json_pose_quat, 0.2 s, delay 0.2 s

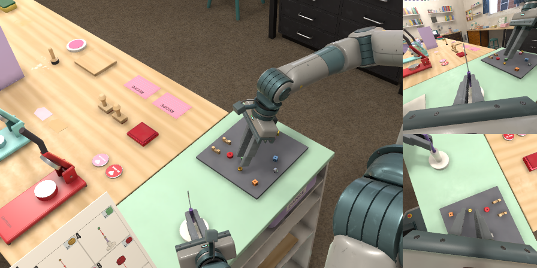R 531 -5 864, 18 29 -94, 85 -52 0, 27. L 498 240 880, 81 -48 -35, -51 -86 -1, 9. Base. Camera -4 624 1833, 52 -46 -72, -73 -68 -8
{"right": {"position": [0.531, -0.005, 0.864], "rotation": [0.085, -0.859, -0.483, -0.150], "gripper": 0.027}, "left": {"position": [0.498, 0.240, 0.880], "rotation": [0.146, 0.790, -0.221, 0.552], "gripper": 0.009}, "base": [0.000, 0.000, 0.000]}

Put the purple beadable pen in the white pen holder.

{"right": {"position": [0.531, -0.004, 0.864]}, "left": {"position": [0.497, 0.240, 0.869], "gripper": 0.000}}
